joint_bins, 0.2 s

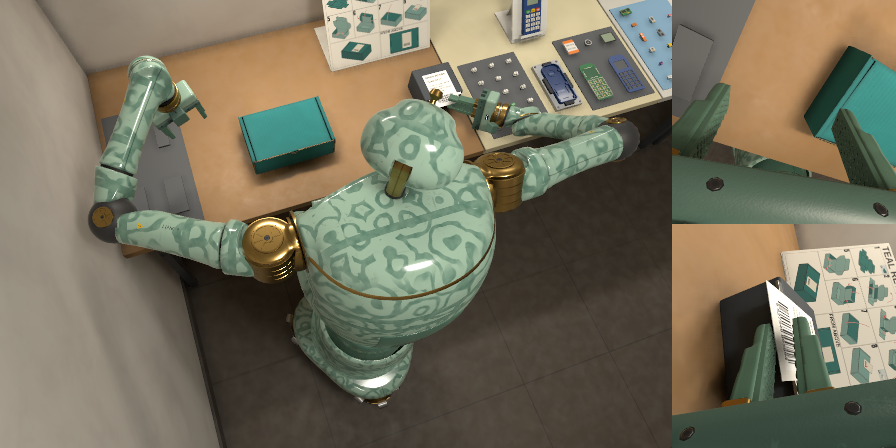R joints 67 89 -103 101 19 50 -61, 445 -377 880, 68 71 -19, 27 0 96, 15. L joints 92 65 -67 102 133 -119 93, 503 344 1012, 10 -14 -99, 28 -95 16, 80. Torso joints 274. Base. Camera -213 252 2046, 32 -15 -93, -32 -95 4

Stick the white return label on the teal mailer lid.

128 127 128 127 127 128 129 1 128 127 128 127 128 128 128 185 128 128 128 128
